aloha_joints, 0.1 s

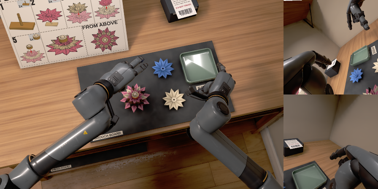R joints 2 49 -21 131 -2 -84 98, 539 -297 177, 43 13 -89, 61 -77 19, 71, tips 17 -13 122, 29 105 124, 6 44 75, -13 40 67. L joints 32 35 -46 115 24 -45 16, 583 -38 175, 40 -24 -89, -53 73 -43, 96, tips 17 13 122, 29 -106 123, 6 -107 125, -13 -40 67. Torso joints 687. Camera 128 -9 1280, 33 -5 -94, -12 -99 1
[0.552, 0.606, -0.811, 1.999, 0.423, -0.786, 0.273, 1.00, 0.017, 0.013, 0.122, 0.029, -0.106, 0.123, 0.006, -0.107, 0.125, -0.013, -0.040, 0.067, 0.028, 0.850, -0.362, 2.288, -0.038, -1.472, 1.704, 0.74, 0.017, -0.013, 0.122, 0.029, 0.105, 0.124, 0.006, 0.044, 0.075, -0.013, 0.040, 0.067, 0.687]

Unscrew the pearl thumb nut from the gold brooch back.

[0.603, 0.608, -0.839, 1.992, 0.560, -0.879, 0.279, 1.00, 0.017, 0.013, 0.122, 0.029, -0.106, 0.124, 0.006, -0.107, 0.125, -0.013, -0.040, 0.067, 0.028, 0.850, -0.361, 2.288, -0.037, -1.471, 1.704, 0.74, 0.017, -0.013, 0.122, 0.029, 0.105, 0.123, 0.006, 0.043, 0.075, -0.013, 0.040, 0.067, 0.687]
